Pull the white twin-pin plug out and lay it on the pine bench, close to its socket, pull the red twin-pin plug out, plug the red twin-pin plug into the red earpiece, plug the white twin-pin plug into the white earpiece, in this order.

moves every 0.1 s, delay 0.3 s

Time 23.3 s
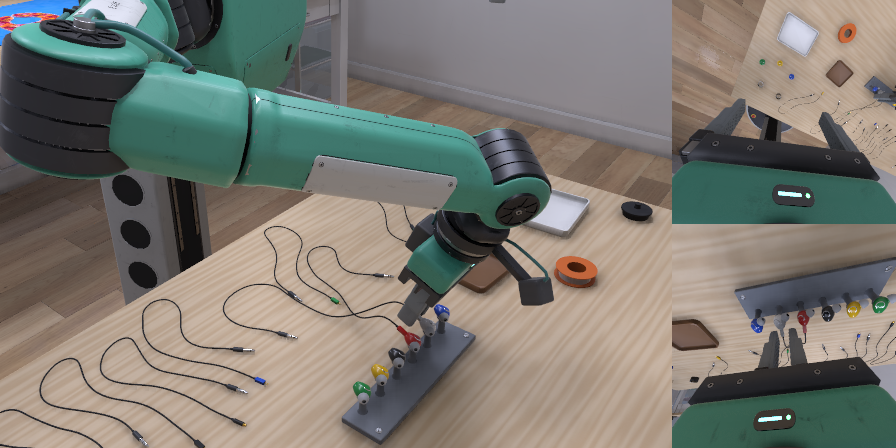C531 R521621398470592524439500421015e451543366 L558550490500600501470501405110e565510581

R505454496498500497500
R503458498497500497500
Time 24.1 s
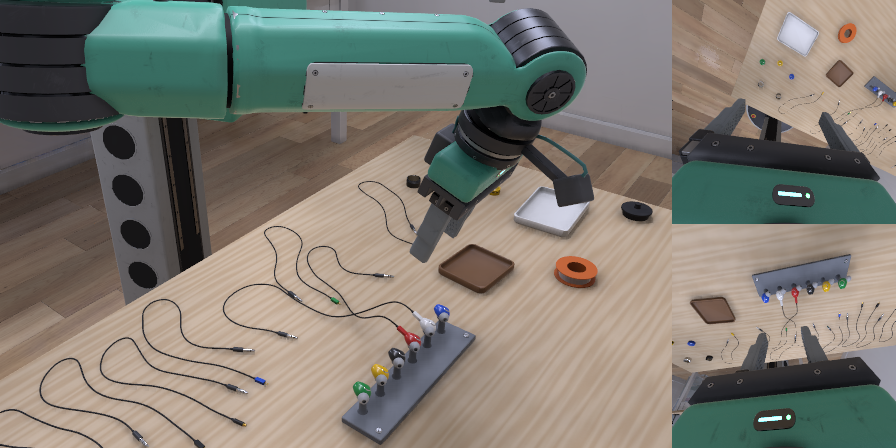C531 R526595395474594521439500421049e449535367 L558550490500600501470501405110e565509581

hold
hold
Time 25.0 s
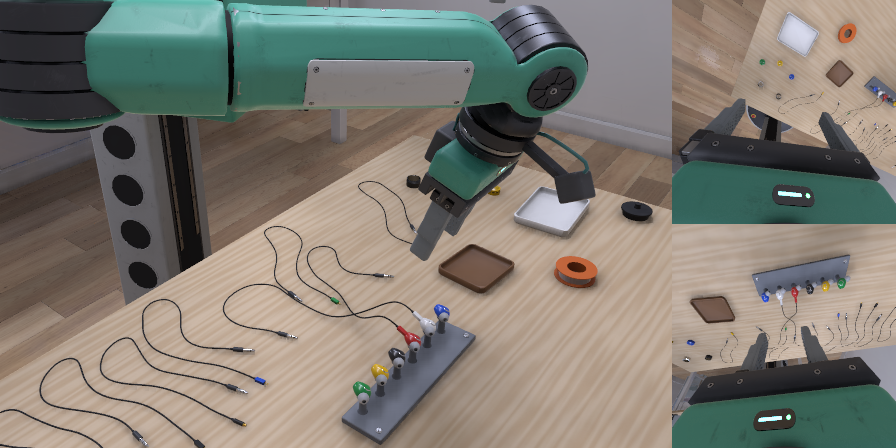C531 R525595395473594520439500421049e449535367 L558550490500600501470501405110e565509581

done
